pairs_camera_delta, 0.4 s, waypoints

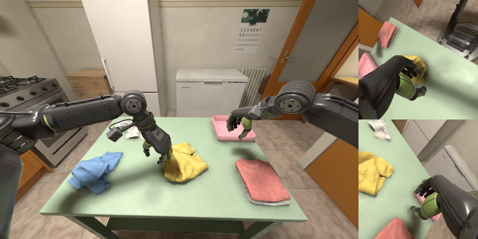R 229 51 484, 0 81 59, -42 -53 74, 36, tips 15 22 124, 21 72 126, 4 73 126, -13 73 121, -27 75 109. L -95 142 450, -28 70 66, -90 -44 8, 36, tips 15 -21 124, 21 -73 125, 4 -72 125, -13 -73 122, -28 -75 109. Base. Camera 1307, 0 -81 -58

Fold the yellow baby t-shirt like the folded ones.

R: position x=-35 y=+1 z=+28 rotation rx=+0.4 ry=+0.0 rz=+0.0 thumb thumb_x=+0 thumb_y=+0 thumb_z=+0 index index_x=+0 index_y=+0 index_z=+0 middle middle_x=+0 middle_y=+0 middle_z=+0 ring ring_x=+0 ring_y=+0 ring_z=+0 little little_x=+0 little_y=+0 little_z=+0 | L: position x=-15 y=-18 z=+24 rotation rx=-0.9 ry=-16.3 rz=-18.9 grip=+1 thumb thumb_x=+0 thumb_y=+0 thumb_z=+0 index index_x=+0 index_y=+0 index_z=+0 middle middle_x=+0 middle_y=+0 middle_z=-1 ring ring_x=+0 ring_y=+0 ring_z=+0 little little_x=+0 little_y=+0 little_z=+0
